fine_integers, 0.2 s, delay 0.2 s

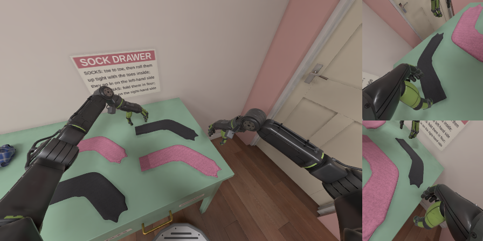R 500 -181 257, -1 0 -100, 80 60 0, 57, tips 16 16 125, 21 86 126, 4 89 125, -12 88 122, -27 90 109. L 623 248 262, 1 0 -100, -42 91 0, 65, tips 15 -9 125, 21 -88 126, 4 -90 125, -12 -88 121, -28 -90 109. Base. Head 0 42. Camera 107 0 737, 74 0 -67, 0 -100 0
49958,-18105,25654,-14046,-28054,47,5675,1564,1587,12462,2084,8606,12567,416,8916,12526,-1229,8813,12157,-2734,9004,10874,62290,24843,26176,-6802,30607,10,6502,1532,-891,12483,2080,-8823,12560,419,-8963,12522,-1226,-8827,12149,-2776,-8996,10877,0,0,0,3,7333

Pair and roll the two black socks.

54189,-11366,25749,-11673,-29147,-55,5486,1518,1281,12461,2083,8125,12542,419,8170,12527,-1227,8151,12157,-2734,8342,10908,62696,25118,25125,-6460,30627,-22,5597,1511,-1437,12466,2079,-8185,12551,421,-8363,12523,-1224,-8112,12149,-2759,-8322,10908,-9,5,0,10,7325
